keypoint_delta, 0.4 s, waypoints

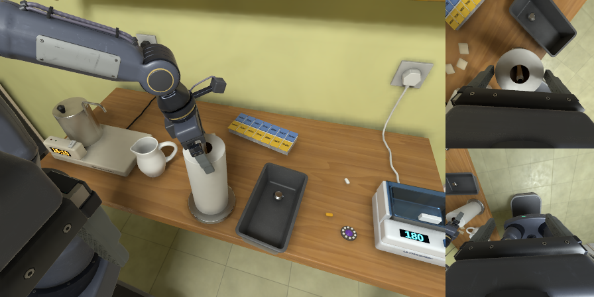R -115 190 20, 0 100 0, -37 0 -93, 110. L -65 441 412, 26 97 6, 21 0 -98, 110. Camera 675, -3 73 68, 100 5 0

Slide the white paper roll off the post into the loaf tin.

R500500500500500500500500500 L500526499499500506501501494
